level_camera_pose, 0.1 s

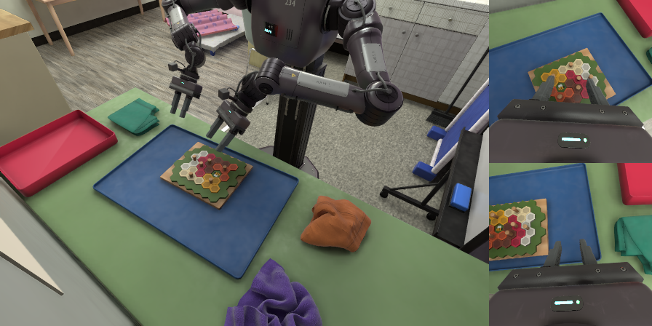R -243 587 813, -34 76 -55, -84 1 54, 36. L -89 560 625, -60 73 -33, -48 1 88, 64. Base. Camera 710, 1 73 69, 100 -1 0
R439647453466576445416501554036 L478640406440573467452501588064 B500500500

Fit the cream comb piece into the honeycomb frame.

done
